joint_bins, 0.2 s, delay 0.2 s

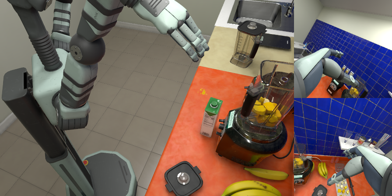R joints 160 4 -52 21 73 -102 -25, 370 -443 716, 48 5 -88, 21 -98 6, 81, tips 13 -10 103, 18 89 104, 3 90 105, -11 90 102. L joints 145 55 107 119 54 10 43, 394 77 691, 33 -94 0, -92 -32 -21, 81, tips 13 11 103, 20 -89 104, 5 -89 105, -9 -34 57. Torso joints 806. Camera 173 -771 955, 21 65 -73, 93 -37 -6

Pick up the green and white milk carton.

127 131 155 140 131 142 130 255 128 128 128 128 128 128 128 128 128 128 128 128 121 130 126 126 118 119 104 186 128 123 128 128 131 128 128 134 128 128 128 128 128
